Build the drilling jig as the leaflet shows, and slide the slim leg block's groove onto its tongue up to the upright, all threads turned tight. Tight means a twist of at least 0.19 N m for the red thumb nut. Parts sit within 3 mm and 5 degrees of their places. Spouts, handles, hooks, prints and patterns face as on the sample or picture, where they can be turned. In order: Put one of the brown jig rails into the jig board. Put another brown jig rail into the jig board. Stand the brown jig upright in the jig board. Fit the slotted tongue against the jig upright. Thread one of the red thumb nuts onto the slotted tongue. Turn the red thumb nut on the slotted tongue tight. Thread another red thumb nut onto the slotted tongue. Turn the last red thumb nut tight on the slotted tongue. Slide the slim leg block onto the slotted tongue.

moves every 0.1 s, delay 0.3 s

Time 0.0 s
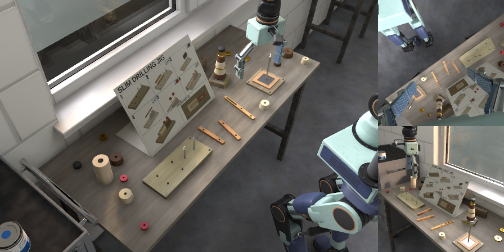C547 R557692491500600499414500449138e638602464

hold
B502502500
B507507500
B515515500
B522522500
B528528500
B531531500
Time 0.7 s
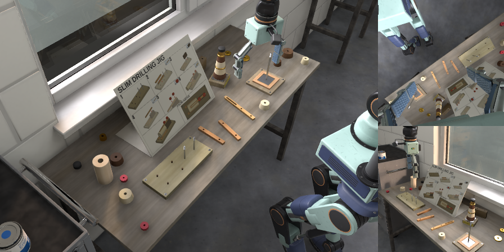C547 R553692492499600499414499449138e634602465

B533533500
B532533500
B530531500
B527527500
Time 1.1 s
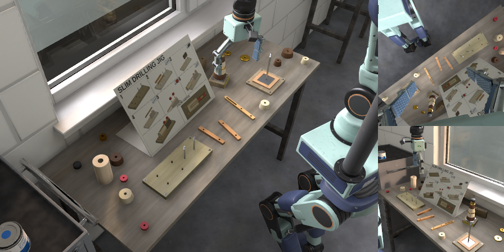C547 R538692496500600499414499449138e621602468

B521521500
B515515500
B507507500
hold
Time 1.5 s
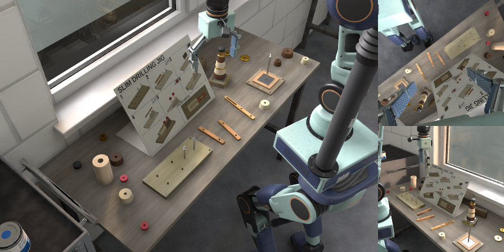C547 R520692500500600499414500449138e603602473

hold
hold
hold
hold
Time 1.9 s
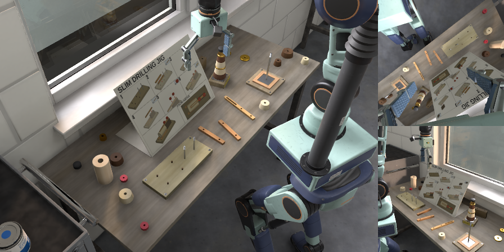C547 R516692501500600499414500449138e597602474

R501501500500500500460
R504509501500500500460
R508518502500499500460
R514531502500498500460
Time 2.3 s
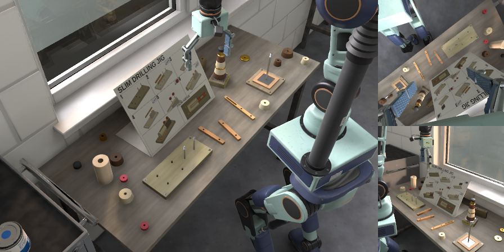C547 R517692501500600499414500449136e598602474

R518541503500498500460
R522548504500498500460
R523550505500498500460
R523550504500498500462
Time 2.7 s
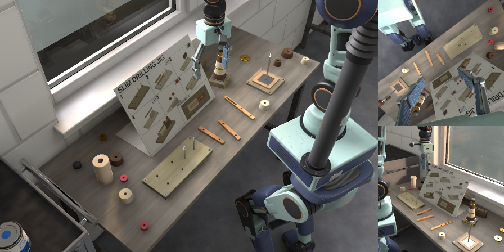C547 R522704502500600499415500447085e598602474

R522550504501498500500
R522551504501497500500
R521550503500497500500
R520551503500498500500
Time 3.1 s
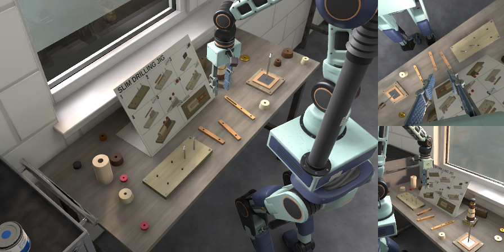C547 R532727504500600500417500445032e596603478

R516552503500498500500
R511553502
R507550501
R504541500
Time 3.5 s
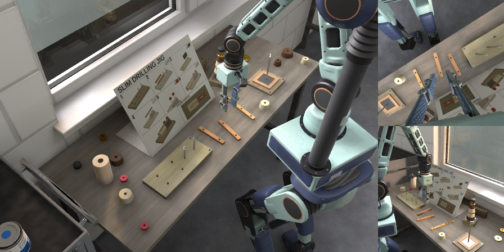C547 R539746506500600500419500442032e590605486

R501530500
R500519500
R500510500
R500505500
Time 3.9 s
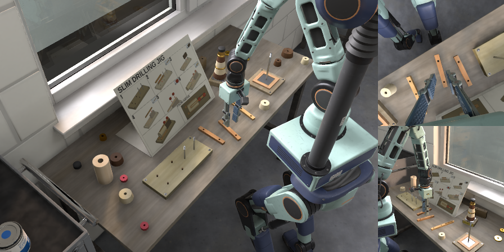C547 R542768506500600499419500441032e573616498

hold
R500501500
hold
hold
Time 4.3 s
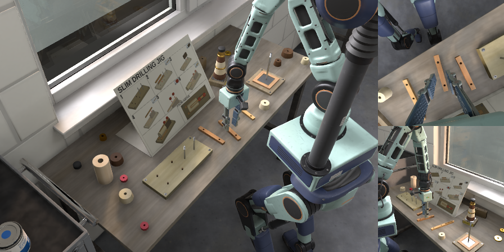C547 R542771506500600500419500441032e570618499

hold
R499506501
R498512502
R499513502
R500509500
R500505499
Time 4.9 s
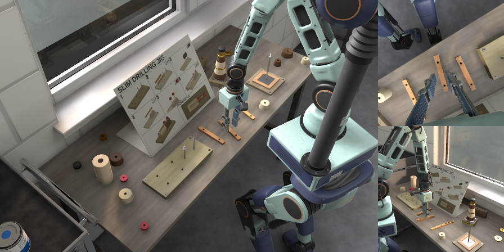C547 R542773506500600500419500441032e568620499

R500503500
hold
R500500500
hold
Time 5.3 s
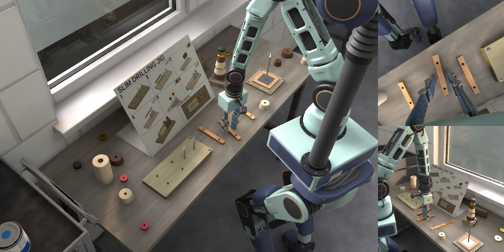C547 R541776506500600500419500441032e565622500

hold
R500500500500500500477
hold
hold
hold
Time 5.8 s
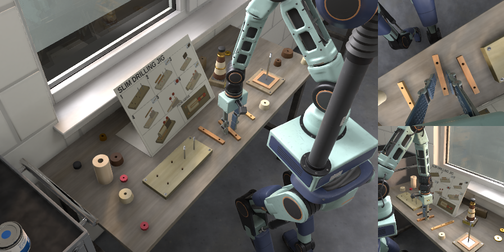C547 R541776507500600500419500441032e565622500

hold
hold
hold
hold
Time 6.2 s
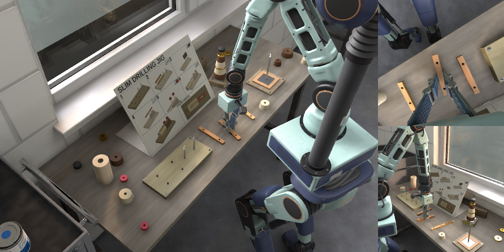C547 R541776507500600500419500441015e565622500

R500491500
R499482498500501500500
R493475487500507500500
R486475475500513500500
R479481464500518500500
R475490457500522500500
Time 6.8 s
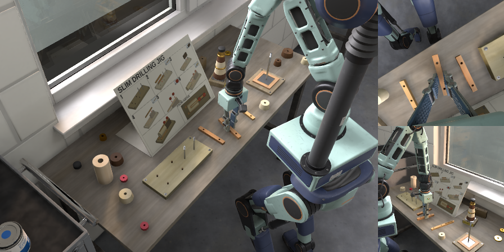C547 R541772506500600500419500442015e568619499

R473495454500524500500e486499469
R474495453500524500500
R474495453499524501500
R473495454499524501500
